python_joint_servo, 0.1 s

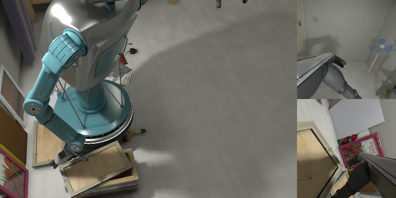R joints -5 25 -21 73 8 -72 136, 100 -359 220, -27 28 -92, -51 -85 -11, 96, tips 15 -13 123, 21 106 124, 4 106 126. L joints 142 53 -72 122 63 -97 136, 632 214 1022, 67 -47 -58, -57 -82 1, 96, tips 15 12 123, 21 -106 124, 4 -106 125. Torso joints 18. Camera 930 -841 1645, -36 56 -74, 85 53 -1
right.servo_j([-0.079, 0.429, -0.363, 1.280, 0.142, -1.259, 2.366])
right.gripper.move(0.096)
right.move_thumb(0.015, -0.013, 0.123)
right.move_index(0.021, 0.106, 0.124)
right.move_middle(0.004, 0.106, 0.126)
left.servo_j([2.482, 0.934, -1.259, 2.134, 1.091, -1.687, 2.376])
left.gripper.move(0.096)
left.move_thumb(0.015, 0.012, 0.123)
left.move_index(0.021, -0.106, 0.124)
left.move_middle(0.004, -0.106, 0.125)
torso.move(0.018)

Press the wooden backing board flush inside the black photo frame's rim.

right.servo_j([-0.077, 0.429, -0.363, 1.277, 0.142, -1.258, 2.363])
right.move_middle(0.004, 0.105, 0.126)
left.servo_j([2.483, 0.934, -1.258, 2.134, 1.091, -1.687, 2.376])
